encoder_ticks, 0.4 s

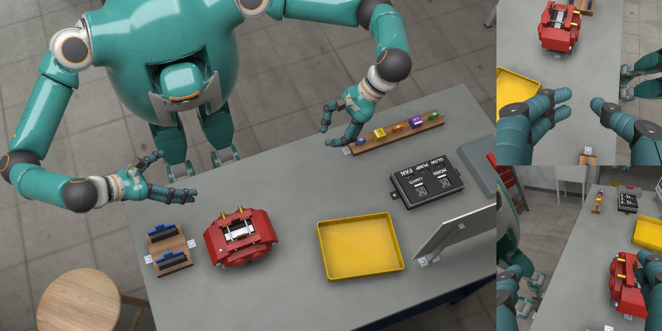R joints 51 52 -19 105 118 -83 36, 397 -98 1081, -19 82 -53, 96 27 8, 126, tips 0 -75 146, 12 74 147, -12 74 147. L joints 54 76 -19 96 -64 94 -137, 438 288 1099, 4 -56 -83, -99 -12 4, 21, tips 0 21 145, 12 -16 146, -12 -16 146. Torso joints 486. Base. Camera 964 -55 2128, -45 11 -89, 33 94 -5
2626,2645,1826,3243,3388,1103,2460,126,0,-75,146,12,74,147,-12,74,147,2658,2915,1830,3144,1315,3119,495,21,0,21,145,12,-16,146,-12,-16,146,486,0,0,2048

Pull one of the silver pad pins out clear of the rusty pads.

2625,2644,1826,3242,3388,1103,2459,126,0,-75,146,12,74,147,-12,74,147,2717,2883,1757,3226,1244,3027,862,10,0,17,145,12,-16,147,-12,-16,147,486,0,0,2048
